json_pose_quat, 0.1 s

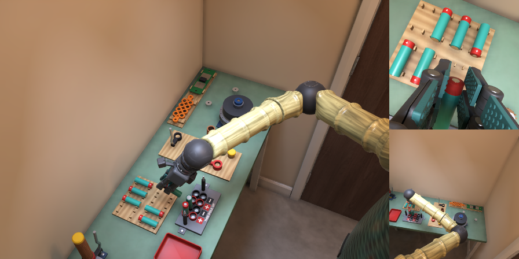R 743 2 120, 44 17 -88, 27 -96 -5, 20. Base. Camera 274 501 1195, 37 -53 -76, -82 -57 0
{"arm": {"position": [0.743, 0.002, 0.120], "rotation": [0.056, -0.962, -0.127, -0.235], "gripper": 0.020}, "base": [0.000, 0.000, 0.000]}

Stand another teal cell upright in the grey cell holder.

{"arm": {"position": [0.736, 0.002, 0.154], "rotation": [0.100, -0.928, -0.161, -0.321], "gripper": 0.011}}
